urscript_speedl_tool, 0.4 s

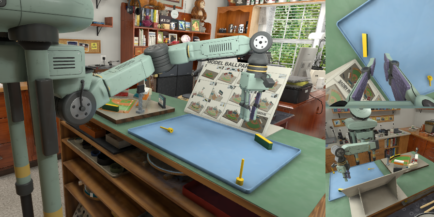R 317 239 816, -1 100 -1, -97 -2 -26, 22. Base. Camera 349, 1 27 96, 100 -5 0

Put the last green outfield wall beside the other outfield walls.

speedl(in_tool([0.056, -0.106, 0.108, 0.00, -0.02, 0.09]), a=5)
rq_move(207)
set_base([0.000, 0.000, 0.000])
